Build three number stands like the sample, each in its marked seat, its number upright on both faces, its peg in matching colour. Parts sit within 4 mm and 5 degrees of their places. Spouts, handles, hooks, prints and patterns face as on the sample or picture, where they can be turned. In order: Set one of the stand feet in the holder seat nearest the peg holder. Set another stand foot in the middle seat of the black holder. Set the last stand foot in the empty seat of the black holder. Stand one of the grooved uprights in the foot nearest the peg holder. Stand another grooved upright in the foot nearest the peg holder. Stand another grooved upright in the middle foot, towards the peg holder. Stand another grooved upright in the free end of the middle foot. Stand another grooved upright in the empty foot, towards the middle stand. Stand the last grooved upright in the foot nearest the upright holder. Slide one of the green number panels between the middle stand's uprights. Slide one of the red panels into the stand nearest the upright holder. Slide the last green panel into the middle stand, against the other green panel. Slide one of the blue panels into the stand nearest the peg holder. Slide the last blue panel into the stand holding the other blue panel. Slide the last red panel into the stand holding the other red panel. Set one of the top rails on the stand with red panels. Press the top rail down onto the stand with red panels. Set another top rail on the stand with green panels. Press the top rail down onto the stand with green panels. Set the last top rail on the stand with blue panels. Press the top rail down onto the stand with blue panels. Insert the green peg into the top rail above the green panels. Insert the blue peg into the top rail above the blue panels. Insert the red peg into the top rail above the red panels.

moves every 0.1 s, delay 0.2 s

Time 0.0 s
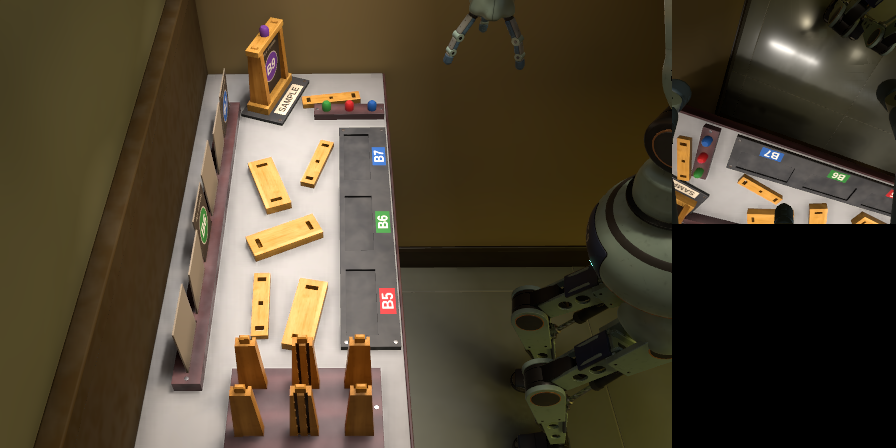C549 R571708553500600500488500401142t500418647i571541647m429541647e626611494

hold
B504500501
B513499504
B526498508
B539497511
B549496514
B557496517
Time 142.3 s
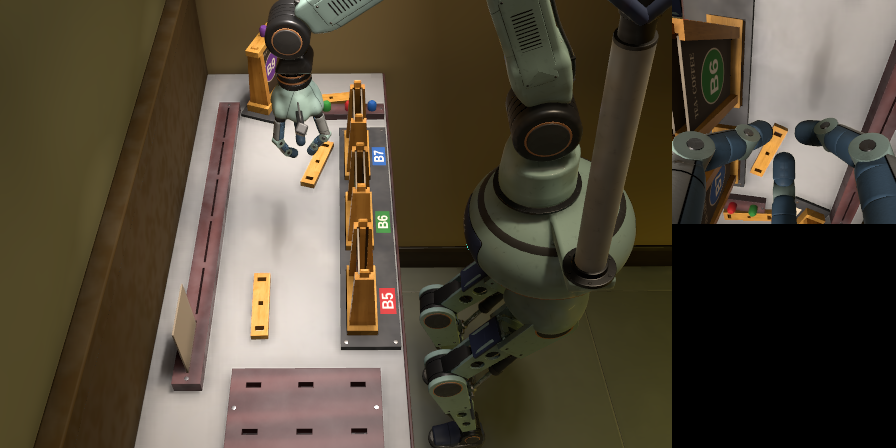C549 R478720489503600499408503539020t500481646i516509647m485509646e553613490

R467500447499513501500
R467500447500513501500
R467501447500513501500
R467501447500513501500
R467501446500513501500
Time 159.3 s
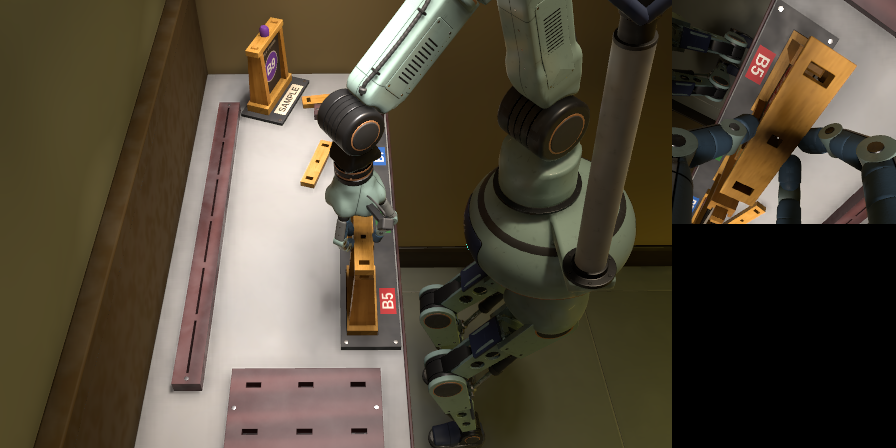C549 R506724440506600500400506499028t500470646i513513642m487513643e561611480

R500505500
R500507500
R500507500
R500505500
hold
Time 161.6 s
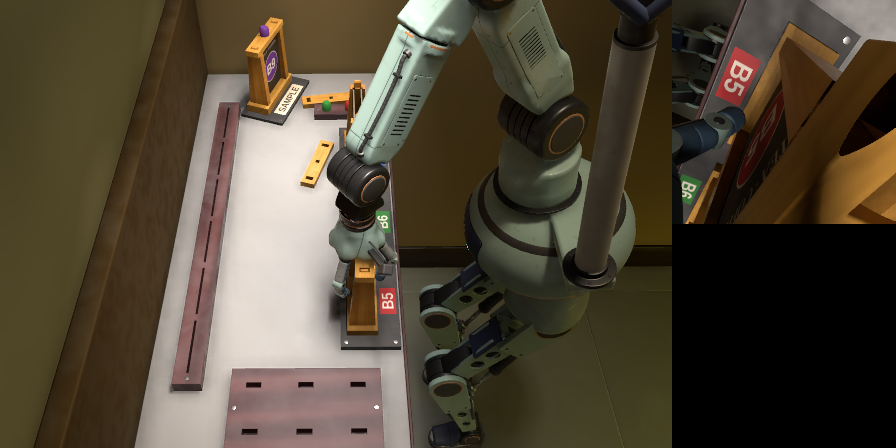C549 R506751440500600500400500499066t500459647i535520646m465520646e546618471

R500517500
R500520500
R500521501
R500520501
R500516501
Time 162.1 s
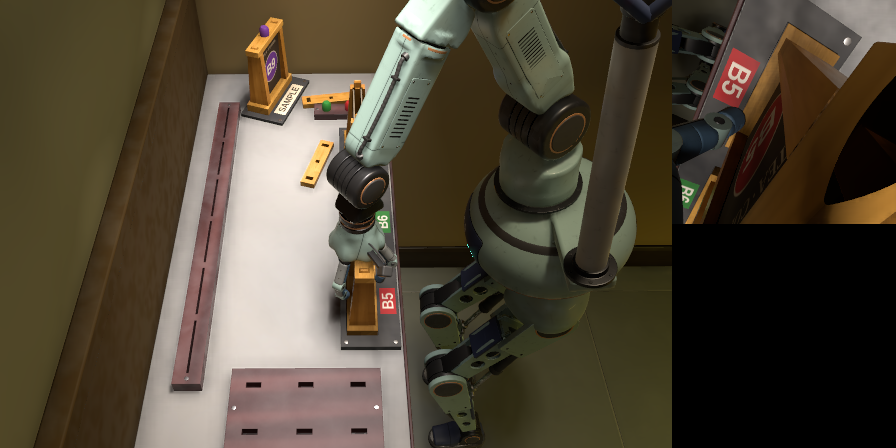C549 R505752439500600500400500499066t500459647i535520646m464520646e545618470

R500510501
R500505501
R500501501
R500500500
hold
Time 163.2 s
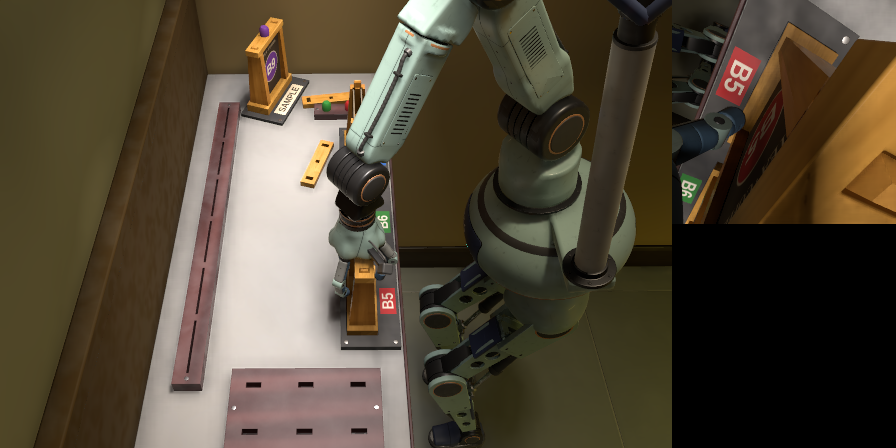C549 R505749440500600500400500500066t500459647i535520646m464520646e548617472

R500453501
R499455503
R499463509
R495475522500502500500
R492487536500504500500
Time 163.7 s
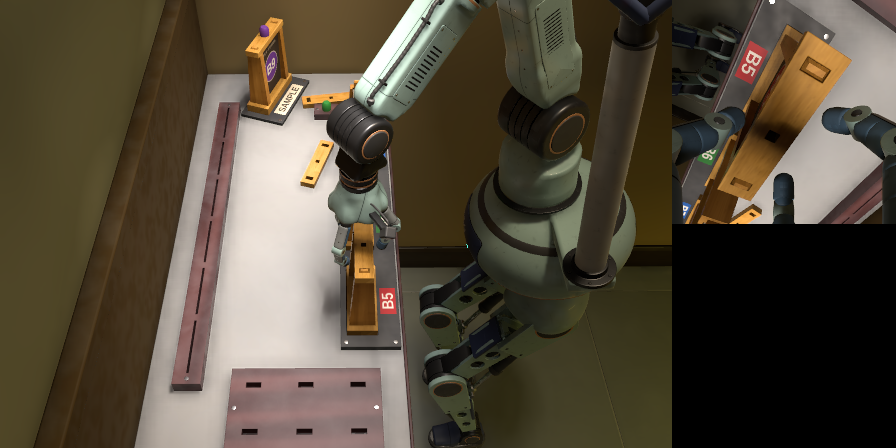C549 R505726440500600500400500499066t500459647i535520646m464520646e562610481

R489496548501505500500
R486500557501505500500
R485501563501506500500
R485500564501506500500
R485500565501506500500
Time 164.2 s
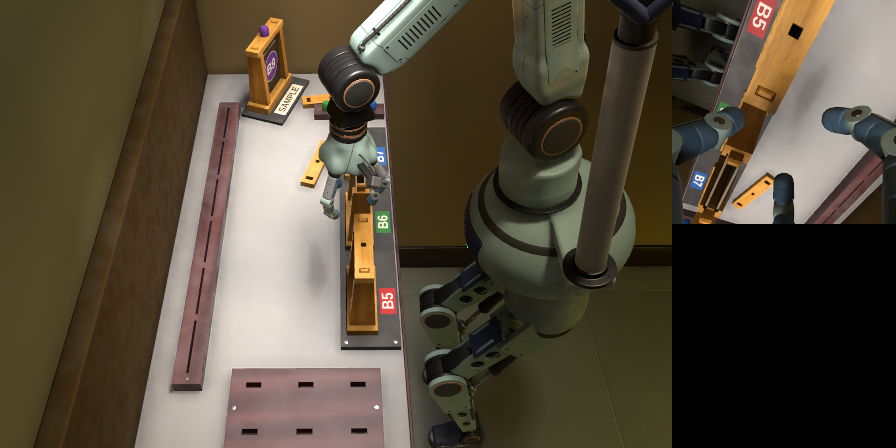C549 R500719461500600500400500506066t500459647i535520646m464520646e569608487

R485501564501506500500
R485501563501506500500
R485501564501506500500
R484502565501506500500
R485505563501505500500
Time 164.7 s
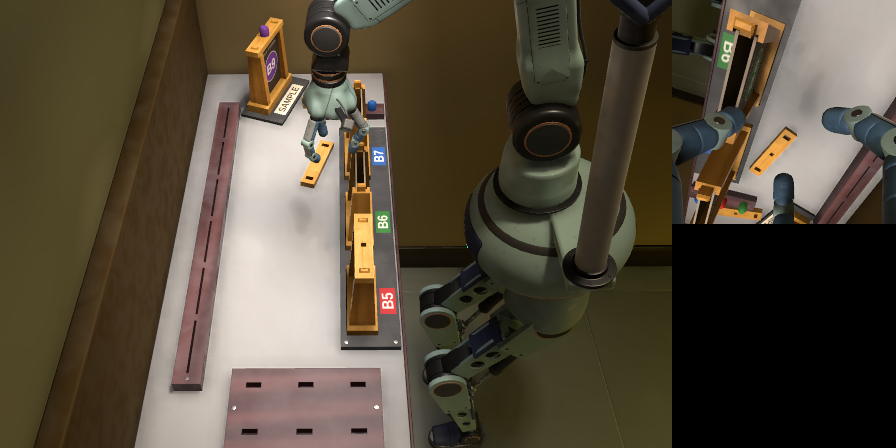C549 R493719495500600499401500517066t500459647i535520646m464520646e566609490

R486514560501505500500
R486524555502505501500
R489536541502504501500
R494545526501503500500
R496550513
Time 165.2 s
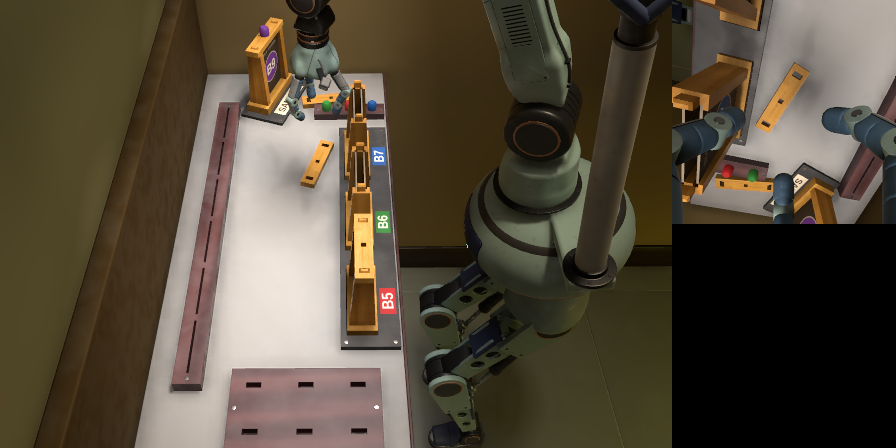C549 R485724529500600499404500527066t500459647i535520646m464520646e552614499

R498552504
R499550500
R500548499
R500541500
R500532500
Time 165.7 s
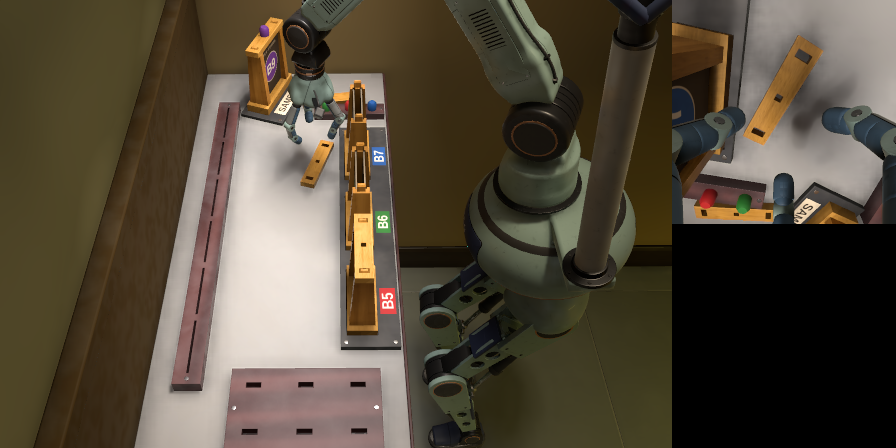C549 R483750536501600499404501530066t500459647i535520646m464520646e536624508

R500519500
R501509500
R501503500
hold
hold
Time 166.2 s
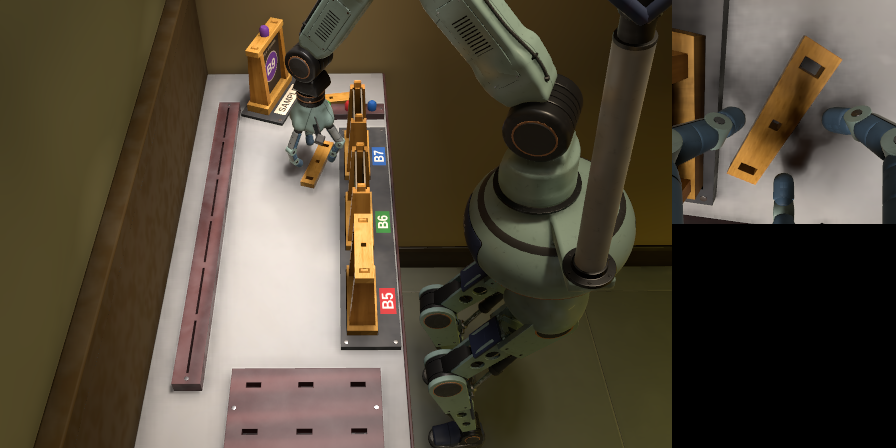C549 R483765536500600500404500529066t500459647i535520646m464520646e528631511

R500505500t500502500i498499500m502499500
R500511500t500506499i494496499m507496499
R500513500t500501500i498499500m502499500
R500511500t500505499i494497499m506497499
R500507500t500501500i499499500m502499500
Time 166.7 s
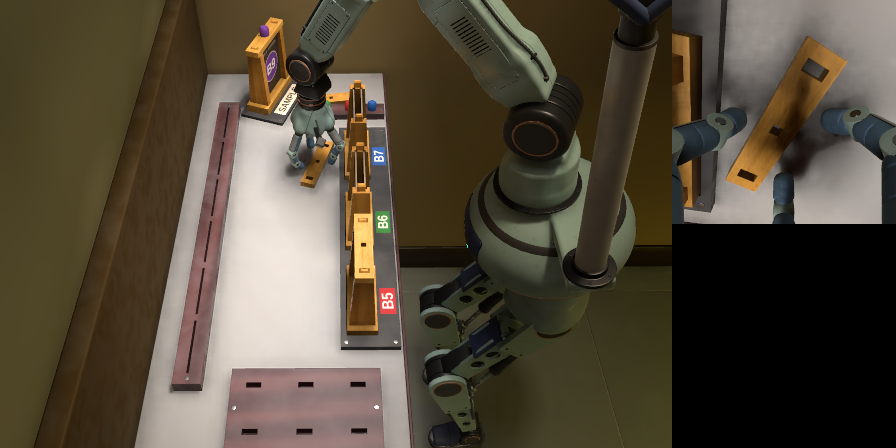C549 R483768536500600500404500529061t500461646i533519646m467519646e527633512

Rt500505499i494496499m506497499
R500501500t500499501i503501501m498502501
Ri504502501
Rt500504500i498499501m502499501
Rt500510500i496498501m505497501
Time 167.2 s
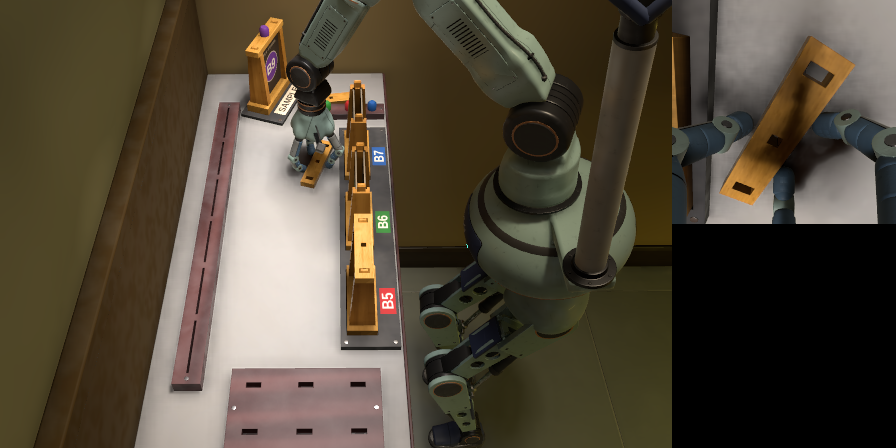C549 R483770536500600500404500529051t500465646i529516646m471517646e525634513

Rt500502500i497499500m502498500
Rt500506498i489494497m510494497
Rt500511495i483490493m516490493
Rt500513495i484490493m516490493
R500500500t500515495i490491496m511491496
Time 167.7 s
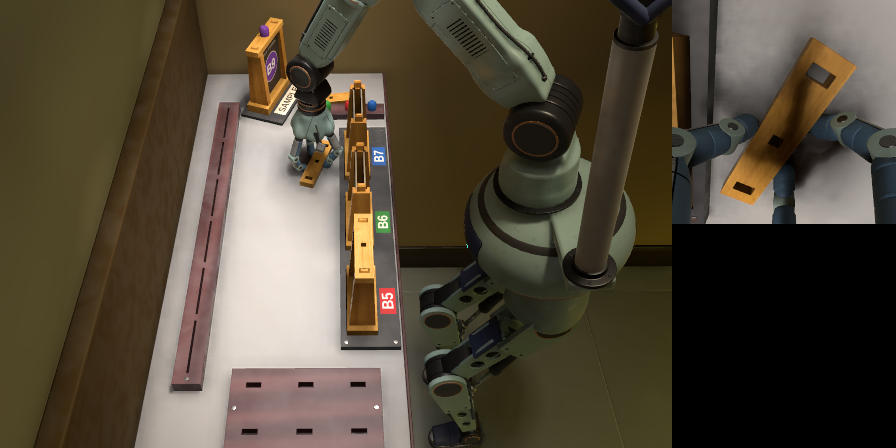C549 R483770536500600500404500529040t500470646i523515645m477514645e525634513

R500495500i497491498m504491498
R500488500i500491499m501491499
R500476500i500490498m500490498
R500464500i494492496m506492496
R500455500
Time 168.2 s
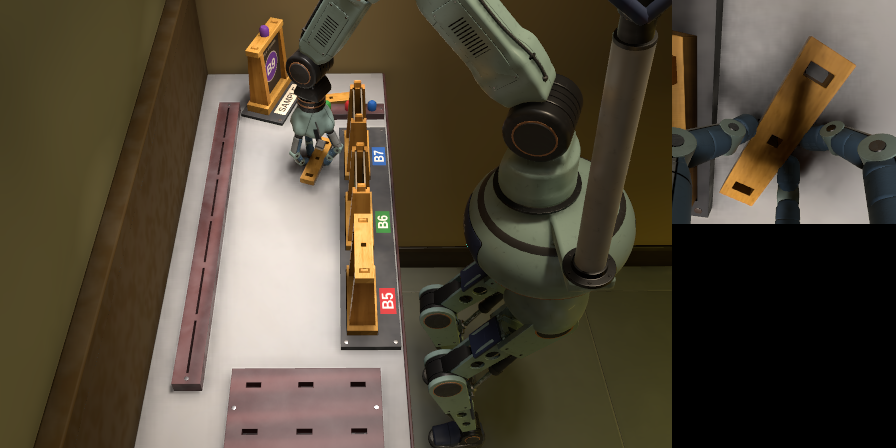C549 R483767536500600500404500529030t500470646i515513643m485513643e526633512

R500451500
R500450500
R500451499
R502451495500499500500
R505454489500498499500
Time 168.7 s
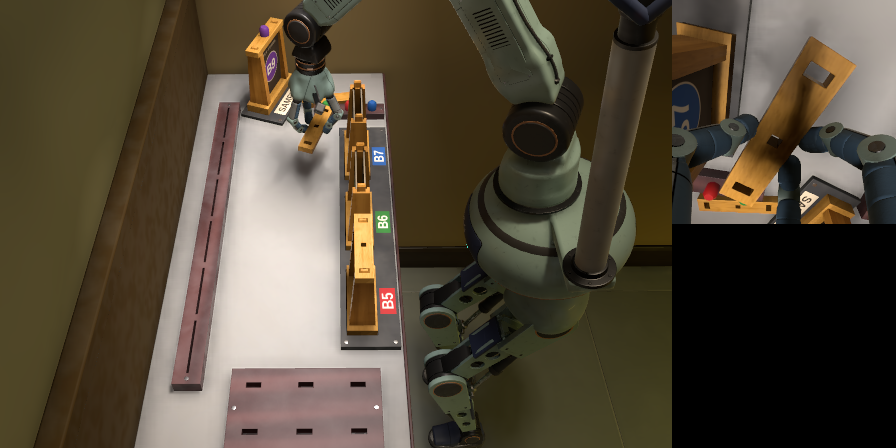C549 R483742536500600500404500529028t500470646i513513643m487513643e539622506

R511462476500495499500
R518472463500493498500
R524484452500491498500
R526494446499490497500
R527499443499489497500
